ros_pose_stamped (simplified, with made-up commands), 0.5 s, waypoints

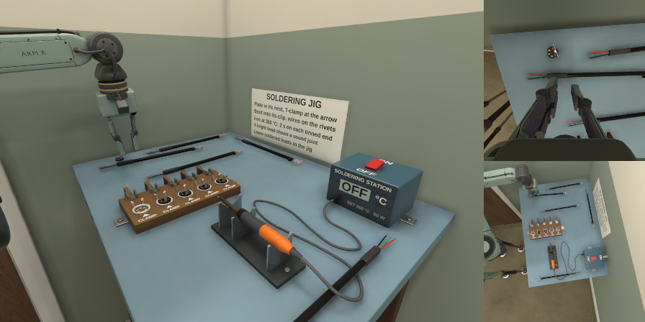R 533 351 62, 7 8 -99, 99 -16 6, 24. Base. Camera 325 -343 283, 62 68 -38, 74 -68 0
pose: {position: {x: 0.5330, y: 0.3506, z: 0.0615}, orientation: {x: -0.760, y: -0.648, z: -0.055, w: 0.008}}
gripper: {position: 0.0240}
base: {forward: 0.0000, left: 0.0000, turn_left: 0.000}

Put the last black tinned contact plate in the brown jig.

pose: {position: {x: 0.5299, y: 0.4197, z: 0.0457}, orientation: {x: -0.630, y: -0.773, z: -0.066, w: 0.024}}
base: {forward: 0.0001, left: 0.0002, turn_left: 0.000}
